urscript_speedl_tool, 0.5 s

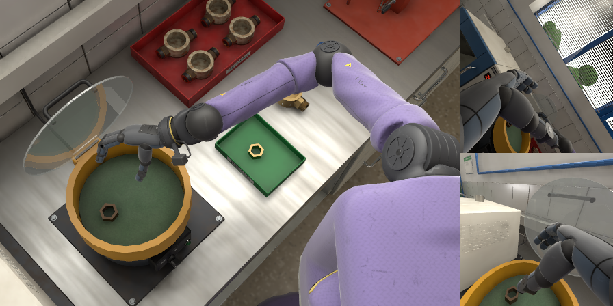R -160 1080 453, -44 79 -43, -88 -27 40, 72, tips 16 -4 106, 26 84 106, 7 84 106. L -20 912 62, 2 -17 98, 100 -8 -3, 83, tips 17 11 104, 26 -92 107, 7 -92 107. Camera 1408, 5 91 41, 100 -6 0

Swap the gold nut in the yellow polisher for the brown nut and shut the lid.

speedl(in_tool([0.072, 0.083, -0.206, -0.28, -0.30, -0.05]), a=5) # right
rq_move(0) # right
set_thumb([0.000, -0.011, -0.002]) # right
set_index([0.000, 0.012, 0.000]) # right
set_middle([0.000, 0.012, 0.000]) # right
speedl(in_tool([0.000, 0.000, 0.000, 0.00, 0.00, 0.00]), a=5) # left
rq_move(0) # left
set_thumb([0.000, 0.000, 0.000]) # left
set_index([0.000, 0.000, 0.000]) # left
set_middle([0.000, 0.000, 0.000]) # left
